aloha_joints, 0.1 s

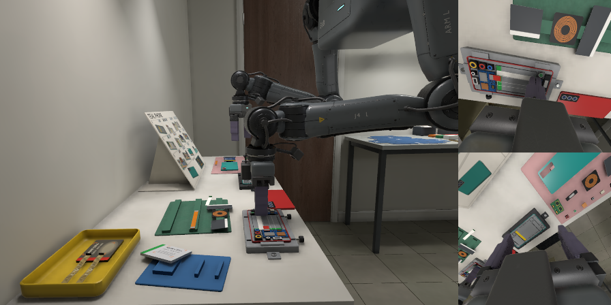R joints -15 7 -6 127 13 -112 25, 329 -250 163, 0 0 -100, -50 -87 1, 94. L joints -17 7 -22 109 27 -90 -5, 306 173 31, 0 0 -100, -1 -100 0, 0. Torso joints 559. Base. Camera 377 775 273, 0 -99 -17, -100 0 -3
[-0.305, 0.124, -0.376, 1.899, 0.465, -1.570, -0.079, 0.00, -0.254, 0.121, -0.098, 2.210, 0.234, -1.956, 0.432, 1.00, 0.559, 0.000, 0.000, 0.000]

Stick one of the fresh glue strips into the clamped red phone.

[-0.305, 0.123, -0.375, 1.899, 0.464, -1.570, -0.079, 0.09, -0.254, 0.121, -0.098, 2.210, 0.234, -1.956, 0.432, 1.00, 0.559, 0.000, 0.000, 0.000]
